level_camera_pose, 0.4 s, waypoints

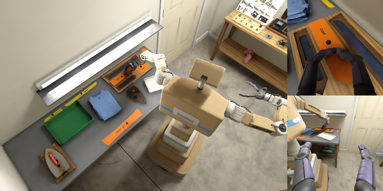R 783 1352 876, -78 17 60, 61 4 79, 126, tips 0 -74 146, 0 74 147. L -191 1637 1246, -73 65 -21, -26 1 96, 7, tips 0 10 145, 0 -14 146. Base. Camera 1684, 0 86 52, 100 0 0
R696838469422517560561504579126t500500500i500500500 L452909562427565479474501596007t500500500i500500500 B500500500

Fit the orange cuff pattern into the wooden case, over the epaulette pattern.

L452913562427565479474501597000t500480490i500534480
